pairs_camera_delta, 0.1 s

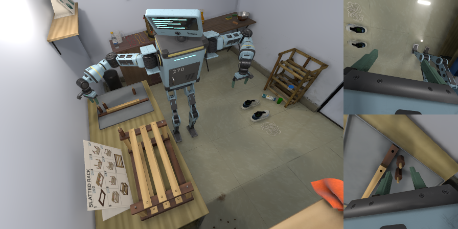R -673 -107 1397, 10 63 77, -93 -22 29, 46. L 581 -260 1372, 9 63 77, -95 28 -12, 110. Base. Camera 1084, -9 -63 -77

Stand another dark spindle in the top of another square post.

R: position x=+2 y=+10 z=+10 | L: position x=+0 y=+0 z=+0 | base forward=+0 left=+0 turn_left=+0.0
